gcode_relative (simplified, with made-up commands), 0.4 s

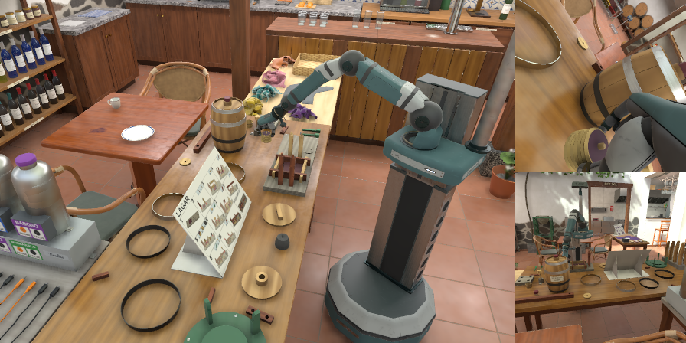R 217 -683 122, -22 -14 -97, 53 -85 0, 29, tips 15 15 124, 15 74 125, 6 44 64. Base. Camera 1374 496 1049, -56 -60 -57, -73 68 0

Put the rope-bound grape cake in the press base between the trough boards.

G91 G1 X20.9 Y84.0 Z8.1 A0.1 B0.2 C3.6 S14.1
M100 (middle) 0.0 1.0 -0.6
